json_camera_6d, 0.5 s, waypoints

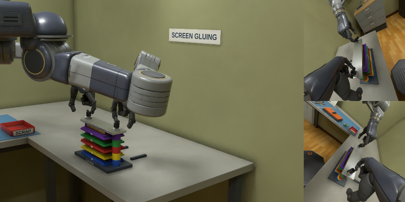R -96 74 1254, -2 98 20, -59 -17 79, 43, tips 15 8 119, 16 89 119, 6 44 74, -10 40 66, -22 40 59. L -261 37 1417, -1 98 20, -91 -10 41, 44, tips 15 -7 119, 13 -89 120, 6 -44 74, -10 -40 66, -22 -39 59. Base. Camera 500, 2 -98 -20
{"right": {"position": [-0.096, 0.074, 1.254], "rotation": [-0.810, 0.106, -0.577, -0.587, -0.175, 0.791], "gripper": 0.043, "thumb": [0.015, 0.008, 0.119], "index": [0.016, 0.089, 0.119], "middle": [0.006, 0.044, 0.074], "ring": [-0.010, 0.040, 0.066], "little": [-0.022, 0.040, 0.059]}, "left": {"position": [-0.261, 0.037, 1.417], "rotation": [-0.424, 0.179, -0.888, -0.905, -0.100, 0.413], "gripper": 0.044, "thumb": [0.015, -0.007, 0.119], "index": [0.013, -0.089, 0.120], "middle": [0.006, -0.044, 0.074], "ring": [-0.010, -0.040, 0.066], "little": [-0.022, -0.039, 0.059]}, "base": [0.000, 0.000, 0.000]}

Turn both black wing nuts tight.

{"right": {"position": [-0.078, 0.080, 1.229], "rotation": [-0.778, 0.117, -0.617, -0.628, -0.165, 0.761], "gripper": 0.042, "thumb": [0.015, 0.008, 0.119], "index": [0.015, 0.086, 0.119], "middle": [0.006, 0.043, 0.074], "ring": [-0.010, 0.041, 0.065], "little": [-0.022, 0.040, 0.059]}, "left": {"position": [-0.290, 0.035, 1.427], "rotation": [-0.380, 0.184, -0.906, -0.925, -0.091, 0.369], "gripper": 0.043, "thumb": [0.015, -0.007, 0.119], "index": [0.016, -0.086, 0.119], "middle": [0.006, -0.044, 0.074], "ring": [-0.010, -0.040, 0.065], "little": [-0.021, -0.039, 0.059]}, "base": [-0.001, 0.001, 0.000]}
